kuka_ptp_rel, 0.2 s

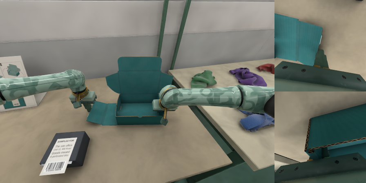R joints 98 34 -104 106 81 -83 105, 558 -130 822, 41 0 -91, -1 100 0, 9. L joints 103 46 -105 90 117 -90 71, 554 271 833, 1 0 -100, -1 100 0, 0. Torso joints 240. Base. Head 0 41. Camera 192 1 1282, 76 0 -65, 0 -100 0

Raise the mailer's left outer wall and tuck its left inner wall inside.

R: GRIP(0.0)
L: PTP_REL {A1 1.86, A2 -1.06, A3 0.16, A4 0.74, A5 1.97, A6 -1.84, A7 2.26}
